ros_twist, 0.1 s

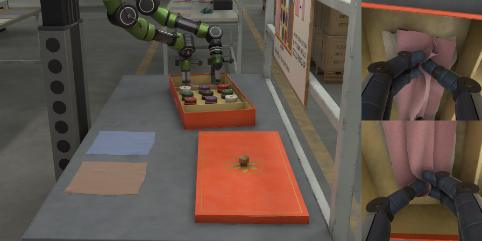R 408 153 839, -2 9 -100, 23 -97 -9, 0, tips 0 -3 143, 12 9 147, -12 12 145. L 554 188 838, -2 8 -100, 24 -97 -9, 0, tips 0 8 145, 12 -4 146, -12 -4 146. Base. Camera 672 -2089 1480, -12 93 -34, 99 12 -2

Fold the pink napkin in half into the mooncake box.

right_twist: {linear: {x: 0.000, y: 0.000, z: 0.000}, angular: {x: 0.00, y: 0.00, z: 0.00}}
right_gripper: {position: 0.012}
right_thumb: {thumb_x: 0.000, thumb_y: -0.026, thumb_z: 0.002}
right_index: {index_x: 0.000, index_y: 0.000, index_z: 0.000}
right_middle: {middle_x: 0.000, middle_y: 0.000, middle_z: 0.000}
left_twist: {linear: {x: 0.000, y: 0.000, z: 0.000}, angular: {x: 0.00, y: 0.00, z: 0.00}}
left_gripper: {position: 0.012}
left_thumb: {thumb_x: 0.000, thumb_y: 0.014, thumb_z: -0.003}
left_index: {index_x: 0.000, index_y: -0.025, index_z: -0.001}
left_middle: {middle_x: 0.000, middle_y: -0.015, middle_z: -0.003}
cmd_vel: {linear: {x: 0.000, y: 0.000}, angular: {z: 0.00}}
